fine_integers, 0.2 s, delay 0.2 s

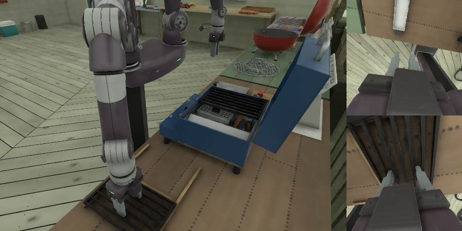R 318 -499 22, 0 1 -100, -1 -100 -1, 60. L 201 396 218, 0 0 -100, 0 -100 0, 28. Base. Camera 627 -743 594, -44 70 -56, 85 53 0
31836,-49877,2241,-31335,136,72,6048,20091,39596,21807,31386,17,-2,2777,0,0,0

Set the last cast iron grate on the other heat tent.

31838,-49841,2239,-31342,133,62,4342,20079,39601,21803,31386,18,4,2777,-6,10,-1
